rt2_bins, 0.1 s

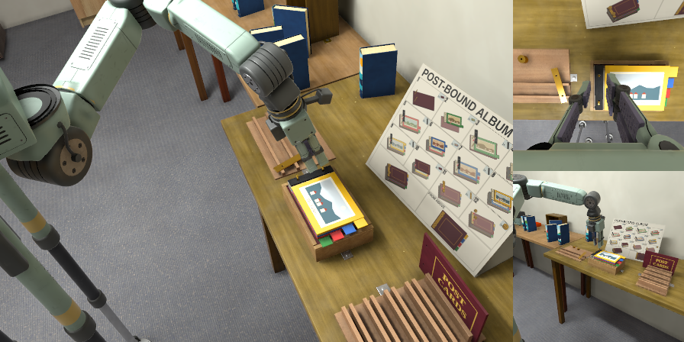R 666 -189 124, 27 -6 -96, -23 -97 -1, 26. Camera 281 -781 817, 28 65 -71, 84 -53 -15

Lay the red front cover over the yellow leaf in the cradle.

0 128 128 129 127 125 128 199
